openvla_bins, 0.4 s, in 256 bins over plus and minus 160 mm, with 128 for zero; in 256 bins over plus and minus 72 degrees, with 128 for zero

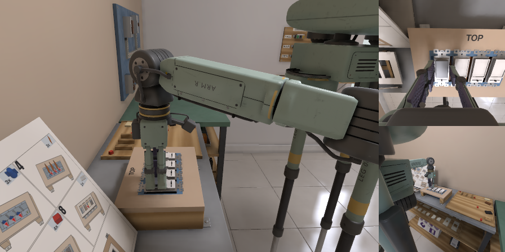R -75 115 550, -2 93 37, -7 -37 93, 33. Base. Camera 405, 2 -93 -37

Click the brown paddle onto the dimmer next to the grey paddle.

125 108 135 128 124 127 71 128 128 128
